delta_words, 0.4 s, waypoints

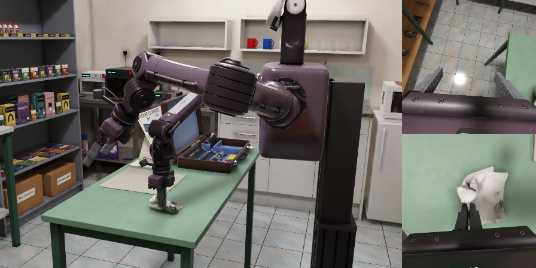R -136 617 1455, 1 100 2, 47 -2 88, 4. L -270 315 1057, -56 82 11, 20 0 98, 104. Base. Camera 650, 0 23 97, 100 -2 0

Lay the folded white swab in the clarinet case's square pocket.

R right 26 up 128 away 85 tipnear 1 ccw 4 tipleft 1 close 1 L right 1 up 1 tipaway 0 B500500500
